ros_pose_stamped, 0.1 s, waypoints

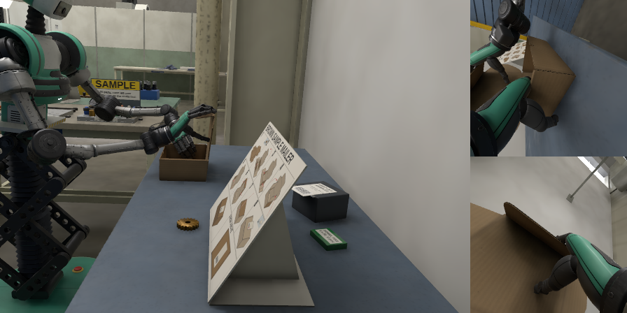R 647 -71 985, 98 7 -18, 17 4 98, 91, tips 14 -6 124, 21 100 125, 4 100 125, -12 100 122, -28 99 105. L 564 85 823, 56 -9 -82, 4 100 -8, 40, tips 15 -20 124, 21 -75 126, 4 -74 125, -13 -75 122, -27 -77 109. Base. Camera 660 -1420 1232, 6 96 -26, 100 -5 6
right_pose: {position: {x: 0.6469, y: -0.0708, z: 0.9851}, orientation: {x: 0.516, y: 0.567, z: 0.463, w: 0.445}}
right_gripper: {position: 0.0906}
right_thumb: {thumb_x: 0.0142, thumb_y: -0.0055, thumb_z: 0.1241}
right_index: {index_x: 0.0208, index_y: 0.1003, index_z: 0.1250}
right_middle: {middle_x: 0.0043, middle_y: 0.1000, middle_z: 0.1248}
right_ring: {ring_x: -0.0124, ring_y: 0.0997, ring_z: 0.1215}
right_little: {little_x: -0.0276, little_y: 0.0988, little_z: 0.1052}
left_pose: {position: {x: 0.5640, y: 0.0850, z: 0.8230}, orientation: {x: 0.008, y: 0.954, z: -0.046, w: 0.296}}
left_gripper: {position: 0.0401}
left_thumb: {thumb_x: 0.0146, thumb_y: -0.0195, thumb_z: 0.1242}
left_index: {index_x: 0.0213, index_y: -0.0749, index_z: 0.1257}
left_middle: {middle_x: 0.0036, middle_y: -0.0743, middle_z: 0.1250}
left_ring: {ring_x: -0.0126, ring_y: -0.0747, ring_z: 0.1215}
left_little: {little_x: -0.0275, little_y: -0.0771, little_z: 0.1094}
base: {forward: 0.0000, left: 0.0000, turn_left: 0.000}

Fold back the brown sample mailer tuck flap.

right_pose: {position: {x: 0.6489, y: -0.0709, z: 0.9851}, orientation: {x: 0.520, y: 0.562, z: 0.464, w: 0.445}}
right_gripper: {position: 0.0896}
right_thumb: {thumb_x: 0.0169, thumb_y: -0.0075, thumb_z: 0.1238}
right_index: {index_x: 0.0206, index_y: 0.0960, index_z: 0.1260}
right_middle: {middle_x: 0.0042, middle_y: 0.0970, middle_z: 0.1258}
right_ring: {ring_x: -0.0126, ring_y: 0.0985, ring_z: 0.1217}
right_little: {little_x: -0.0276, little_y: 0.0997, little_z: 0.1042}
left_pose: {position: {x: 0.5640, y: 0.0850, z: 0.8230}, orientation: {x: 0.011, y: 0.959, z: -0.036, w: 0.282}}
left_gripper: {position: 0.0483}
left_thumb: {thumb_x: 0.0146, thumb_y: -0.0125, thumb_z: 0.1242}
left_index: {index_x: 0.0213, index_y: -0.0809, index_z: 0.1248}
left_middle: {middle_x: 0.0037, middle_y: -0.0813, middle_z: 0.1250}
left_ring: {ring_x: -0.0126, ring_y: -0.0817, ring_z: 0.1215}
left_little: {little_x: -0.0275, little_y: -0.0831, little_z: 0.1094}
base: {forward: 0.0004, left: 0.0000, turn_left: 0.000}
